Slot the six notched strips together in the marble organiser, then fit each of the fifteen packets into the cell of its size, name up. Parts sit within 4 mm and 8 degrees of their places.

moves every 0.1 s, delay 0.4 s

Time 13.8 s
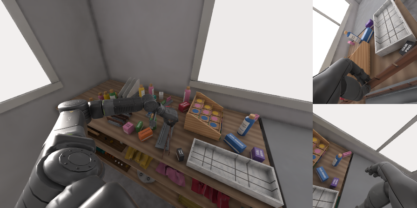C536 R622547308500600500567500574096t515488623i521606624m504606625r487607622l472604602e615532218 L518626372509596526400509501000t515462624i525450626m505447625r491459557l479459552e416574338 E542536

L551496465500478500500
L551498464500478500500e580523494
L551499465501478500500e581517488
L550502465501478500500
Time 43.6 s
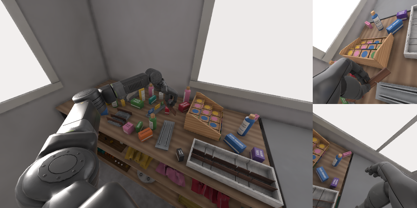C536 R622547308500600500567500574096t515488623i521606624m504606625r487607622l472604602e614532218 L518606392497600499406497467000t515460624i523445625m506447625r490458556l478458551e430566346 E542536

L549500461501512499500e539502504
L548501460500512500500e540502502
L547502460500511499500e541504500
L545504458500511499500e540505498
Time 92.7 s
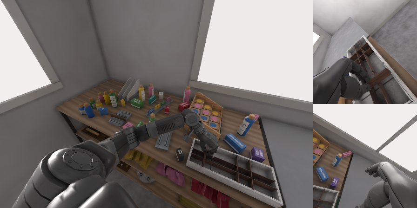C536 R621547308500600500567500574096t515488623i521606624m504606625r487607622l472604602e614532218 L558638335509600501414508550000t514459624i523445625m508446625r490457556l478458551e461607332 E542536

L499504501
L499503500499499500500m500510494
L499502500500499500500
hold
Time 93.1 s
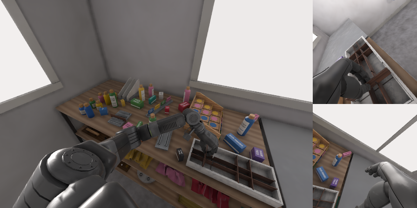C536 R621547308500600500567500574096t515488623i521606624m504606625r487607622l472604602e614532218 L559639335507600498415508551000t514459624i523445625m506446625r490457556l478458551e462607332 E542536

hold
L499501499
L499503499
L499506499
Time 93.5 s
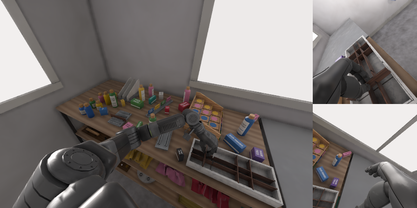C536 R622547308500600500567500574096t515488623i521606624m504606625r487607622l472604602e614532218 L559640335507600497414508550000t514459625i523445625m506446625r490457556l478458551e463607332 E542536

L499508499
L499507499
hold
hold
hold
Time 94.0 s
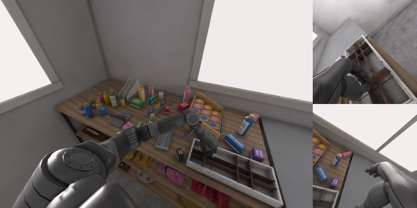C536 R622547308500600500567500574096t515488623i521606624m504606625r487607622l472604602e614532219 L559641335507600497414508550000t514459625i523445625m506446625r490457556l478458551e462607332 E542536

L499499499
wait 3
Lt502480492i499509497m500511495
Lt501490497i500504499m500505498
Lt500501500i499500500m499500500
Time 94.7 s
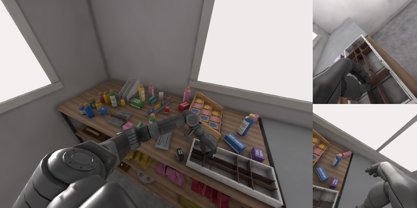C536 R621547308500600500567500574096t515488623i521606624m504606625r487607622l472604602e614532218 L558642335507600497414508550000t514459625i523445625m506446625r490457556l478458551e462608332 E542536

Li499499500m499499500
Lt500501500i499498500m500498500
Lt500501499i500498499m500498499
L500499500t500503499i500497499m500497499
Lt501507500i501495500m500496500r500500503l500501501
Lt501505500i501496501r500502506l500502505
Li501499501r500501504l500501504
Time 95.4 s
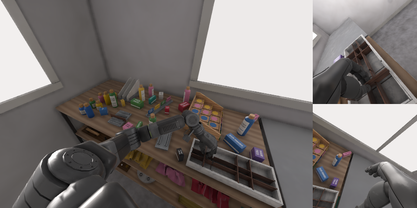C536 R621547308500600500567500574096t515488623i521606624m504606625r487607622l472604602e614532218 L558642335507600497414508550003t514461625i523443625m506444626r490457556l478458551e462608332 E542536

Lr500503504l500500504
L499497499i500501500r500502504l501501504
L500496499501499501500l501501504
L500494500501498503500r500500502
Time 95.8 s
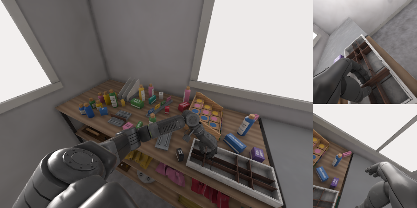C536 R621547308500600500567500574096t515488623i521606624m504606625r487607622l472604602e614532218 L558642335507600497414508550013t514467624i523439625m506440625r490458559l478460553e462608332 E542536

L500494500501497503500r500499502
L499494500501498503500
L498494500501498502500
L497493500501498502500
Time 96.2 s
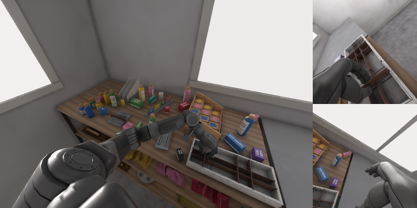C536 R621547308500600500567500574096t515488623i521606624m504606625r487607622l472604602e614532218 L558642335507600497414507550013t515467624i524439626m506440625r490460564l479461558e462607332 E542536

L497493500501498502500
L496494501501499502500
L495496502
L494497502
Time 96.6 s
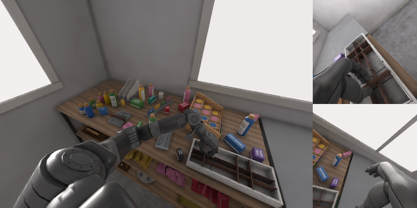C536 R621547308500600500567500574096t515488623i521606624m504606625r487607622l472604602e614532218 L558640335503600499412503548013t515467624i524439626m506440625r490459566l479461559e463606333 E542536

L495499502
L497502501
L499504500
L499505499
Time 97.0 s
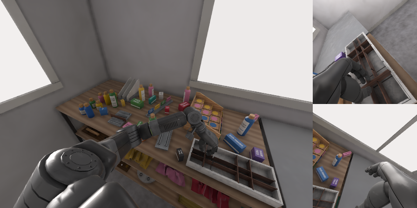C536 R621547308500600500567500574096t515488623i521606624m504606625r487607622l472604602e614532218 L557638336501600500411501546013t515467624i524439626m506440625r490459566l479461559e463605334 E542536

L499506499
L499507499500500501500
L499507499
L499507499
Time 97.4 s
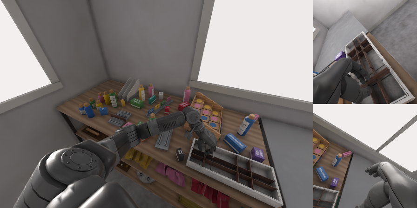C536 R621547308500600500567500574096t515488623i521606624m504606625r487607622l472604602e614532218 L556639337501600500411501546012t515467624i524440625m506440625r490459566l479461559e462605334 E542536

L499506499i500499500
L499505499
L499505499
L500505499
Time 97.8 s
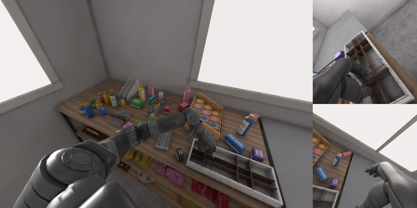C536 R622547308500600500567500574096t515488623i521606624m504606625r487607622l472604602e614532218 L556641337500600500411500546012t515467624i524440625m506440625r490459566l479461559e462606333 E542536

hold
L499501500
L498499500m501498500
L498496500i500498501
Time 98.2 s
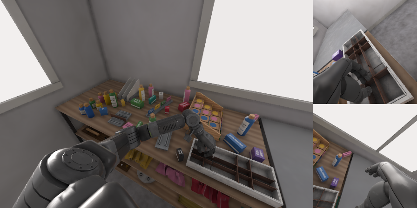C536 R621547308500600500567500574096t515488623i521606624m504606625r487607622l472604602e614532218 L556643337500600500411500546012t515467624i524440625m506440625r490459566l479461559e462607333 E542536

L499495500
hold
Lm499500500
Li500501500
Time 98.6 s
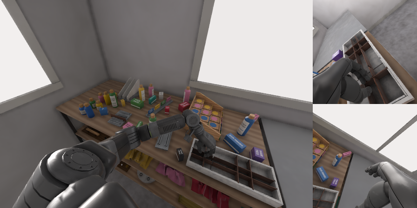C536 R622547308500600500567500574096t515488623i521606624m504606625r487607622l472604602e614532219 L556643337500600500411500546012t515467624i524440625m506440625r490459566l479461559e462607333 E542536

hold
hold
hold
hold
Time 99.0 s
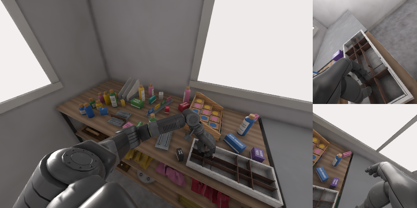C536 R621547308500600500567500574096t515488623i521606624m504606625r487607622l472604602e614532218 L556642337500600500411500546014t515467624i524438626m507439625r490459566l479461559e462606333 E542536

L500499499
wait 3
L499494499t500504500i500496499m500496500
L499488499
L499483500i500497500
L500483500
L499485499
L500489499
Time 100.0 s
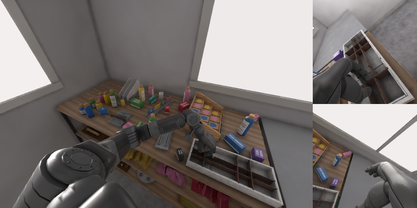C536 R621547308500600500567500574096t515488623i521606624m504606625r487607622l472604602e614532218 L556641336500600500411500546017t515469624i523437625m506437625r490459566l479461559e462606333 E542536

L499493499
hold
hold
hold
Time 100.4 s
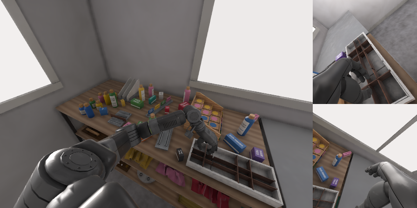C536 R621547308500600500567500574096t515488623i521606624m504606625r487607622l472604602e614532218 L556636337500600500411500546021t515471624i524435625m506435625r490459566l479461559e463604334 E542536

hold
B500505497
B499515493
B498526488
B498537483
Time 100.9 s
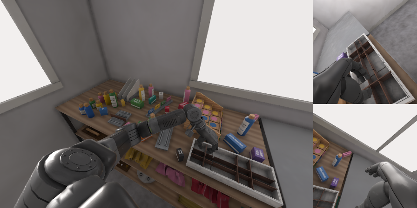C536 R621547308500600500567500574096t515488623i521606624m504606625r487607622l472604602e614532218 L556634337500600500411500546021t515471624i524435625m506435625r490459566l479461559e463604335 E542536

B498546479
B497554475
B497560472
B497564469
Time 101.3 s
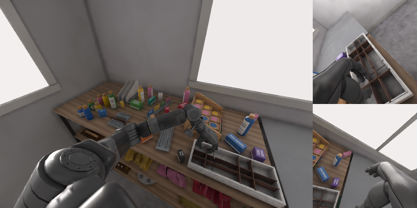C536 R621547308500600501567500574096t515488623i521606624m504606625r487607622l472604602e614532219 L555634337500600500411500546021t515471624i524435625m506435625r490459566l479461559e462604335 E542536

B498565469
B497566469
B498564470
B497562471
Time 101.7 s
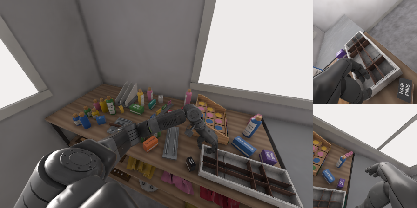C536 R621547308500600500567499574096t515488623i521606624m504606625r487607622l472604602e617532218 L556634337500600500411500546021t515471624i524435625m506435625r490459566l479461559e464604333 E542536

L500499499 B498556473
B498549477
B498540481
B498530486
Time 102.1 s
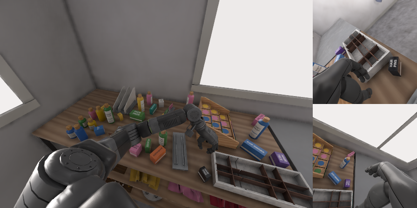C536 R622547308500600500567499574096t515488623i521606624m504606625r487607622l472604602e617532218 L556634337500600500411500546021t515471624i524435625m506435625r490459566l479461559e464604332 E542536

B498520490
hold
hold
hold
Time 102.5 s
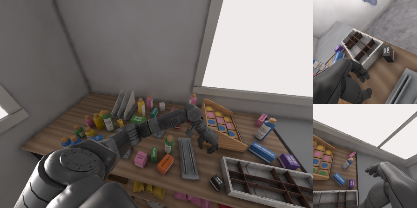C536 R622547308501600500567500574096t515488623i521606624m504606625r487607622l472604602e617532217 L557635336500600499411500546021t515471624i524435625m506435625r490459566l479461559e465604333 E542536

hold
hold
hold
hold
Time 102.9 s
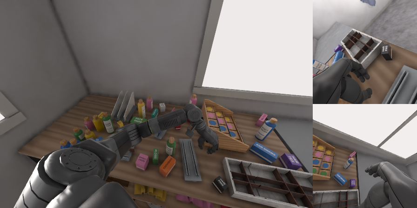C536 R622547308500600500567499574096t515488623i521606624m504606625r487607622l472604602e615532218 L557634336500600500411500546021t515471624i524435625m506435625r490459566l479461559e463604334 E542536

hold
hold
L492494496500504500500
L482490493500508499500
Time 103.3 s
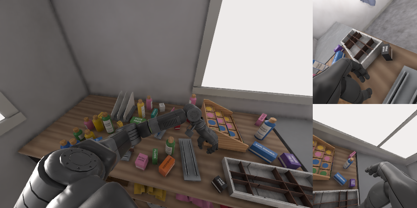C536 R621547308500600500567500574096t515488623i521606624m504606625r487607622l472604602e614532218 L556635337500600500411500546021t515471624i524435625m506435625r490459566l479461559e463604335 E542536

L464489489500513499500
L450493487499517499500
L441496489499518499500
L439499491499518499500
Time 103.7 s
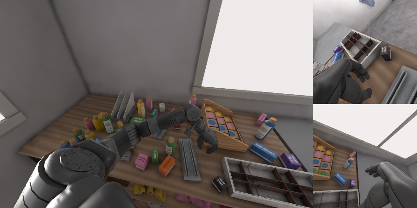C536 R621547308500600500567500574096t515488623i521606624m504606625r487607622l472604602e614532218 L554634336500600500413500549021t515471624i524435625m506435625r490459566l479461559e462604335 E542536

L438501494499518499500
L438503496498519500500
L438503499498518500500
L439504501498518500500
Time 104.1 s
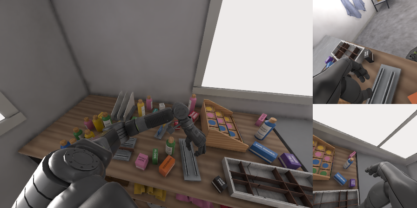C536 R621547308500600500567500574096t515488623i521606624m504606625r487607622l472604602e614532218 L536631332502600499425502566021t515471624i524435625m506435625r490459566l479461559e449603336 E542536

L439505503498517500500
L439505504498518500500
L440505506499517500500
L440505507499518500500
